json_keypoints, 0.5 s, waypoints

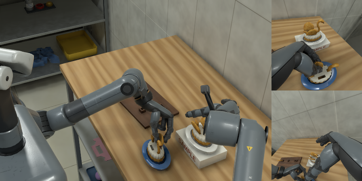R 571 -52 311, 2 81 -59, 99 -10 -11, 96, tips 17 -13 122, 29 106 124, 6 107 125, -18 107 121. L 543 120 69, -36 -55 -76, -93 25 26, 8, tips 17 -32 124, 24 -58 125, 6 -56 125, -13 -41 60. Base. Camera -28 -659 1029, 41 67 -62, 86 -52 0
{"right": {"points": [569.5, -149.5, 381.4, 514.0, -46.6, 317.4, 628.7, -58.0, 304.6], "thumb": [16.8, -12.7, 121.9], "index": [29.1, 105.9, 123.5], "middle": [5.6, 107.0, 124.6], "ring": [-18.0, 106.8, 121.1]}, "left": {"points": [586.2, 186.2, 159.9, 530.2, 123.9, 72.8, 556.5, 116.8, 65.6], "thumb": [17.0, -32.2, 124.3], "index": [24.5, -57.8, 124.6], "middle": [5.6, -56.1, 124.6], "ring": [-13.4, -41.3, 59.8]}, "base": [0.0, 0.0, 0.000]}

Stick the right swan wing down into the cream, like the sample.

{"right": {"points": [569.3, -149.5, 381.6, 513.8, -46.6, 317.5, 628.5, -58.0, 304.8]}, "left": {"points": [601.2, 351.3, 202.3, 556.8, 288.4, 105.4, 616.4, 278.5, 103.3], "thumb": [17.0, -18.1, 123.3], "index": [25.8, -75.2, 124.5], "middle": [5.6, -75.0, 124.5], "ring": [-13.2, -40.4, 66.5]}, "base": [0.0, 0.0, -0.001]}
